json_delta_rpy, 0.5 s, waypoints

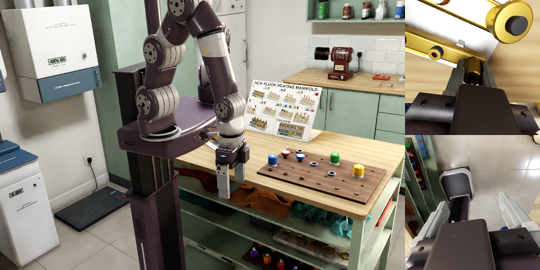R 329 -248 269, 0 0 -100, 0 -100 0, 94. L -50 503 94, 0 1 -100, 93 -37 0, 31. Base. Camera 693 -1024 759, -46 81 -37, 88 48 -6

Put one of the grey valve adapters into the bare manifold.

{"right": {"position": {"x": 0.6, "y": 0.4, "z": 0.0}}, "left": {"position": {"x": -0.4, "y": 0.4, "z": 0.2}, "rotation": {"roll": 0.3, "pitch": 0.3, "yaw": -0.4}, "grip": 0.45}, "base": {"forward": 0.7, "left": -0.2, "turn_left": 0.0}}
